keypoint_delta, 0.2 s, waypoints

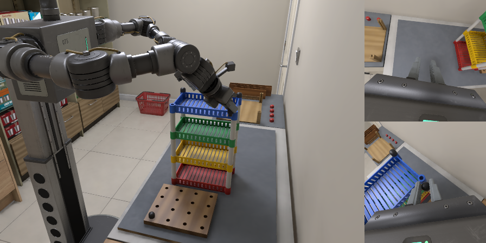R 160 374 856, 57 71 42, 60 0 -80, 21. L 65 489 1387, 62 71 -33, -47 0 -88, 24. Base. Camera 781, 0 45 90, 100 1 0

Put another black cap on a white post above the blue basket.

R521476524510499485486499520 L500500500499500501499500501 B500500500
